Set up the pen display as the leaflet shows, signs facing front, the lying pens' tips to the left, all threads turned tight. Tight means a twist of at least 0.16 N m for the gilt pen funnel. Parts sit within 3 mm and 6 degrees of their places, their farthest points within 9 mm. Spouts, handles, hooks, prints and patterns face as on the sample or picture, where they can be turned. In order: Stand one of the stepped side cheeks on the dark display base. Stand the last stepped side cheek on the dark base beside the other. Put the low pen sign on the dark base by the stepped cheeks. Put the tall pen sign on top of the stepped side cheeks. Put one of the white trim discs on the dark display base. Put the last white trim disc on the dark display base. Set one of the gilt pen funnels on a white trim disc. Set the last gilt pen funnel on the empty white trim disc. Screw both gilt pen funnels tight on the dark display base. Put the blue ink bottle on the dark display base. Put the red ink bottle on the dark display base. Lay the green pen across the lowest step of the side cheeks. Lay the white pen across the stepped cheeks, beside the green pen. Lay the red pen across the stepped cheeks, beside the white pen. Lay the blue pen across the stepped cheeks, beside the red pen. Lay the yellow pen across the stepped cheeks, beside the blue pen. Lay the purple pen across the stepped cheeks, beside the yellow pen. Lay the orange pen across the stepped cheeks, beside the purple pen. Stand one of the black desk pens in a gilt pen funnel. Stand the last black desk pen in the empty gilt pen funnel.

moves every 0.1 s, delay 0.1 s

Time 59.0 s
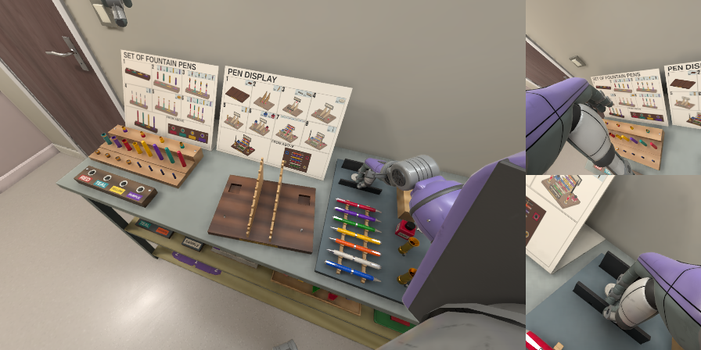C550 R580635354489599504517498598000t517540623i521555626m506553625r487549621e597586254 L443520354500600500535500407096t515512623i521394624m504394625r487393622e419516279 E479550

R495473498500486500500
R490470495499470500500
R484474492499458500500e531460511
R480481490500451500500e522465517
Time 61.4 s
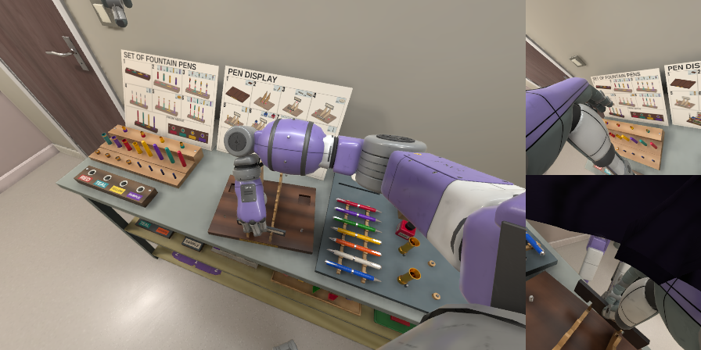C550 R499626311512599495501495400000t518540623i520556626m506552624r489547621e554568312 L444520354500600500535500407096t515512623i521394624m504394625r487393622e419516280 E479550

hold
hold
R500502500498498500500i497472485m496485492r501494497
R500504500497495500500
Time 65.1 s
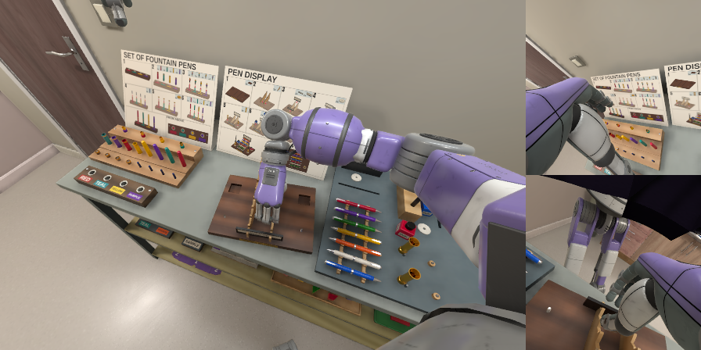C550 R513617322501600493453494412020t515529625i521564625m504564625r487565622e579562307 L443520354500600500535500407096t515512623i521394624m504394625r487393622e419516279 E479550

R549477531505553505500e572467463
R550478532506554503500
R549479532508554502500
R548481531508552500500
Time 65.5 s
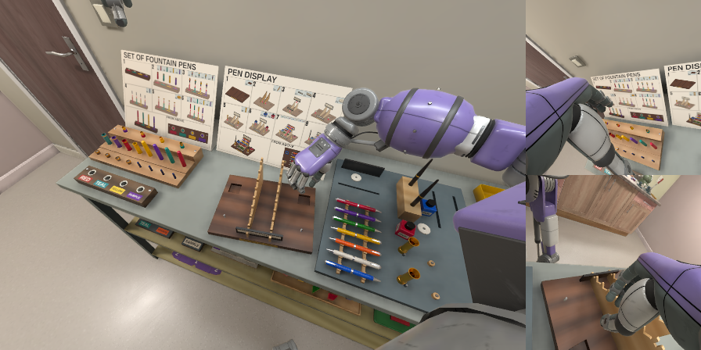C550 R534608336495600505405496470020t515529624i521564625m504564625r487565622e606546291 L443520354500600500535500407096t515512623i521394624m504394625r487393622e419516280 E479550

R547482531507552499500
R543485529507549498500
R540487528506546497500
R536489526505542496500
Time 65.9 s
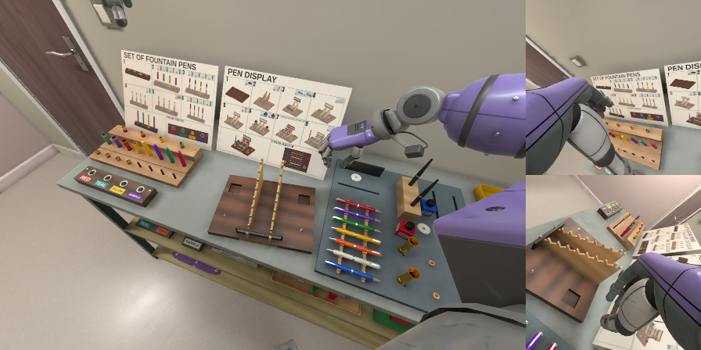C550 R553601349506599515409500540020t515529624i521564625m504564625r487565622e616529279 L443520354500600500535500407096t515512623i521394624m504394625r487393622e419516280 E479550

R535490527504541496500
R536491527504542495500
R541491531503546494500
R544492535502551492500
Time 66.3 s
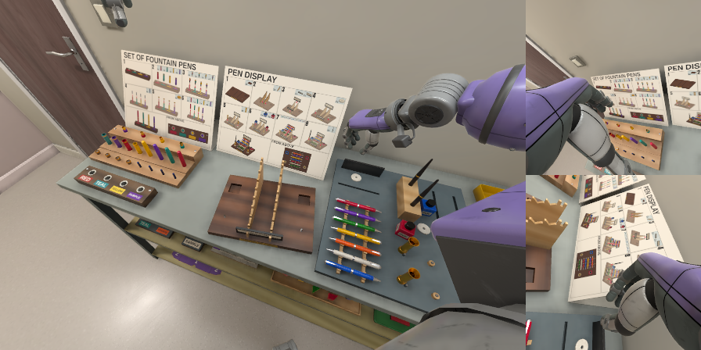C550 R570596359521597511448502586020t515529624i521564625m504564625r487565622e616527278 L443520354500600500535500407096t515512623i521394624m504394625r487393622e419516280 E479550

R545498536501552492500
R541507533500547493500
R529524523500533495500e480532526
R514542511499517496500
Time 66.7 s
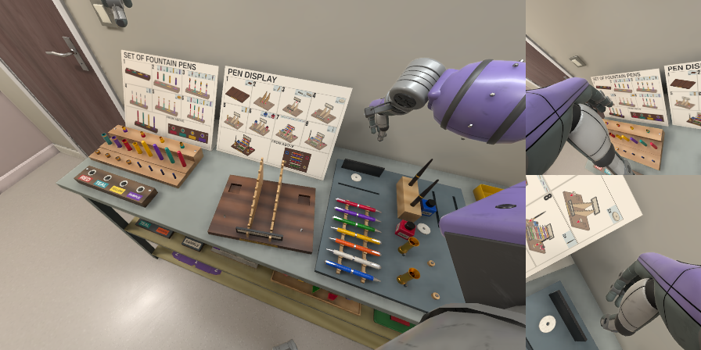C550 R587602372531595493512504599020t515529624i521564625m504564625r487565622e610541287 L443521354500600500536500407096t515512623i521394624m504394625r487393622e419516279 E479550

R506554504499507497500
R501557500500502499500
R499545499
R499530499
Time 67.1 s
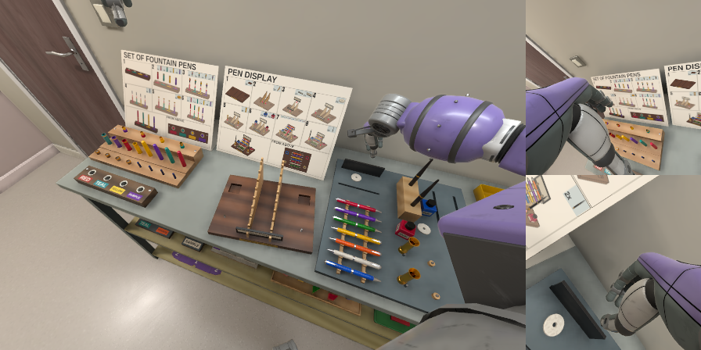C550 R588622372532594491516504599020t515529624i521564625m504564625r487565622e605550290 L443520354500600500535500407096t515512623i521394624m504394625r487393622e419516279 E479550

R499515500
hold
hold
hold
R501506500
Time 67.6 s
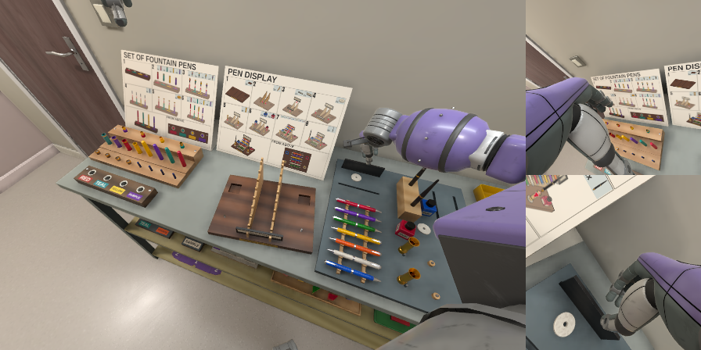C550 R588624372533594491516504599020t515529624i521564625m504564625r487565622e604552291 L443520354500600500535500407096t515512623i521394624m504394625r487393622e419516280 E479550

R501512500
R501518500
R500520501
R500519500
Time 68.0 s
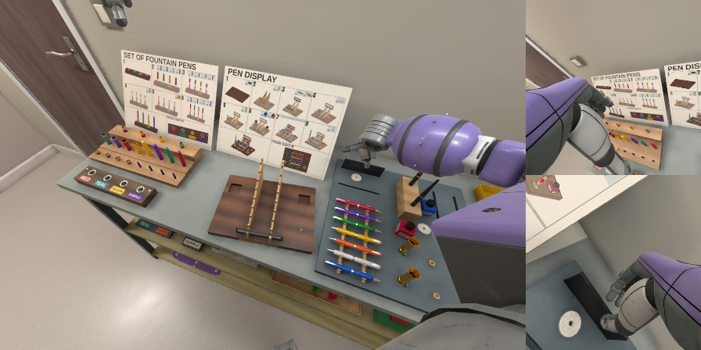C550 R588631372533594491516504599020t515529624i521564625m504564625r487565622e602555291 L443520354500600500535500407096t515512623i521394624m504394625r487393622e419516280 E479550

R500515499t500503500i500498500m500497500r500497500
R500508500t500506500i500496500m500495500r500495500
Rm500495500r500495500
Rt500505500i500496500m500495500r500495500
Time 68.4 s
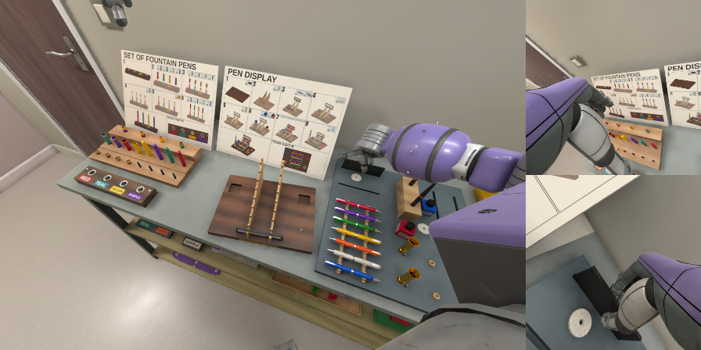C550 R588635372533594491516504599012t515534625i521561625m504560625r487560622e601558291 L443520354500600500535500407096t515512623i521394624m504394625r487393622e419516280 E479550

Rt500505500i500496500m500495500r500495500
Rt500505500i500496500m500495500r500495500
Rt500505500i500495500m500494500r500495500
Rt500501500i499499500m500499500r500495500
